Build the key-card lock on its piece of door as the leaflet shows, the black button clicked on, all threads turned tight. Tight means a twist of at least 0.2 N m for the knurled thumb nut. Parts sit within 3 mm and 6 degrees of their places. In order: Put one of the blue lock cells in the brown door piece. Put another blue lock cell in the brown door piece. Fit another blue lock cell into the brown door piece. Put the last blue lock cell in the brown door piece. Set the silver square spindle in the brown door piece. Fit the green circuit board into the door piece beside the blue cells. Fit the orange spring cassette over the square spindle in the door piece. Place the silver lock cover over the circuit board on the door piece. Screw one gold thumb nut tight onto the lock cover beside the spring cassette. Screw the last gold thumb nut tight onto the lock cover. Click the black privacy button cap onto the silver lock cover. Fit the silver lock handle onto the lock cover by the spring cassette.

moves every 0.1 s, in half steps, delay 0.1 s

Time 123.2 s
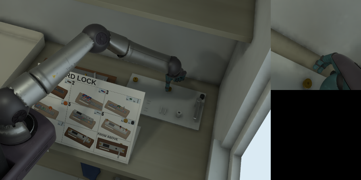C546 R565768522500600500544500590057t515510625i524583626m506582626r490540566l479540559e482673474

R499502497t500509500i500494500m500494500
R499502497t500503500i500494500m500496500
R499502497t500504500i500496500
R498502499t500502499i500497499m500497499
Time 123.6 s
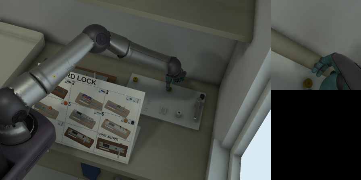C546 R565769522500600500544500590036t515521625i524573626m506571626r490540566l479540559e482673474

R498502499t501509498i500495499m500495498r500500498l500500499
R498504499t500501500i500499500m500500499r500500501l500500501
R498508499i500501500m500502500r500500501
R498516499r500500501
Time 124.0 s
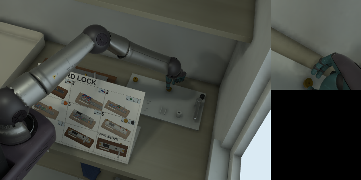C546 R565769522500600500544500590026t515527624i524568625m506567624r490540565l478539559e482674474

R498524499t500499500i500501500m500501501
R498528499
R498526499
R498520499
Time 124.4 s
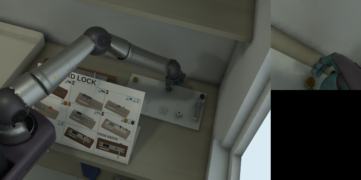C546 R565773522500600500544500590031t515524624i524570625m506570625r490540566l478539560e483676474

hold
hold
hold
hold
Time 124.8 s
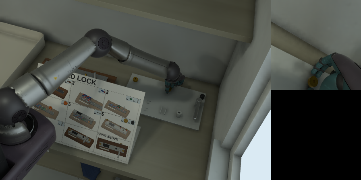C546 R565775522500600500544500590031t515524624i524570625m506570626r490540566l478539560e483678474

Rt500505500i500495500m500495500
hold
Ri500495500m500494500
Rt500504500i500495500m500494500
Rt500504500i500495500m500494500
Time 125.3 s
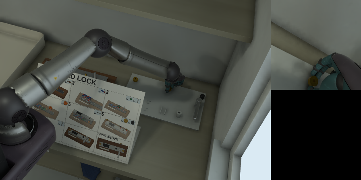C546 R565775522500600500544500590022t515528624i524565625m506565626r490540566l478539560e483678474

Rt500499500i500495500m500499500
Rt500505498i499498499m500498498l500500499
Rt501512496i499497498m499495497r500500497l500500498
Rt502517495i499495498m499493497l501500497
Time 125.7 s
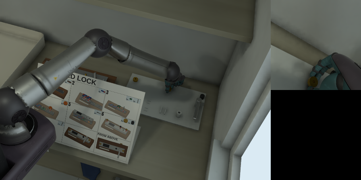C546 R565775522500600500544500590019t515527625i524561626m507562626r490540566l478539560e483678474

Rt501512497i499495498m500494498r500500497
R499494497r500500497l501501497
R499474497i499494498r500500497
R495452497500498500500t501512497r500500497l500500498
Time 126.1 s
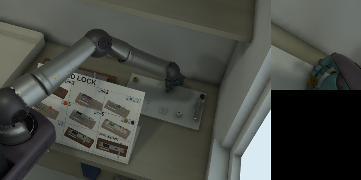C546 R565775522500600500544500590017t515530624i524562625m506562625r490540563l479540557e483678474

R468430496500490500500r500500497l500500498
R437422495500478500500t501513497l500500498
R403430491500466500500i499494498m499493497r500501497l500501498
R381442488500458500500i499493498l500501498
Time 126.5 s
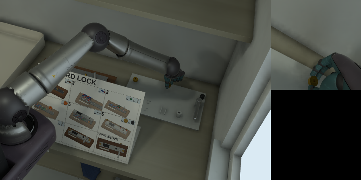C546 R562767521500600500540500591017t515530624i524562625m507562625r490540559l479540554e480670475

R368454488500452500500t501515496m499492497l500501498
R362460487501450503500t501516495i499492498r500501499
R360462486501450503500e451420485
R360462486499450502500r500502499e449424484
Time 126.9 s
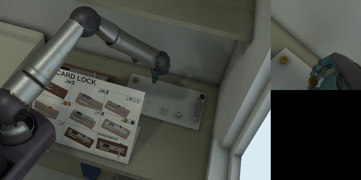C546 R543759520501600500518500598017t515530624i524562625m506562625r490541557l478542551e472655474

R360462486500450500500
R360462486500450500500
R360464486499450502500
R362464487499450502500
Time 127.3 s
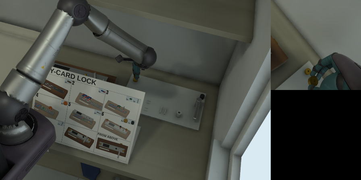C546 R522753518501600500492500600017t515530624i524562625m506562625r490543556l478542551e464643472

R362466487499450502500
R364470486500450500500
R380486487500456500500
R404506489499466502500
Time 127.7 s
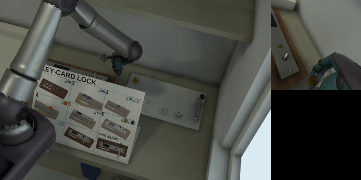C546 R500748516501600500466500594017t515530624i524562625m506562625r490543556l478542551e455634469

R439524492499478502500
R469532495
R488526496
hold
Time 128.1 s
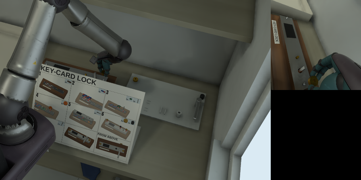C546 R488750515501600500452500588017t515530624i524562625m506562625r490543556l478542551e451633469

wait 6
R501500498
hold
hold
hold
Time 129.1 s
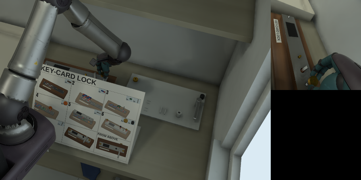C546 R488752515500600500452500587017t515530624i524562625m506562625r490543556l478542551e452634470

hold
R499500497t500515495i498491497r499501500
R500502496
R500506496
R502510496
R502512496501500503500
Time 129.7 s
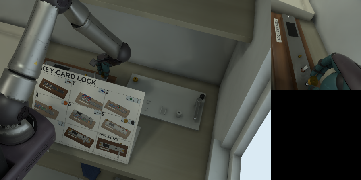C546 R488753515500600500452500587017t514530624i523562625m506562625r490543556l478542551e452634470

R501512498
R501512498
R499512497
R499512497
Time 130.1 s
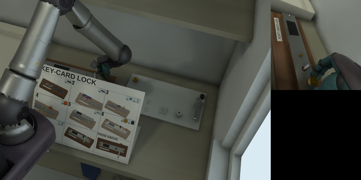C546 R488755514499600500452500588017t514530624i523562625m506562625r490543556l478542551e454636471

R499512497
R499512497
R501512498
R501512498
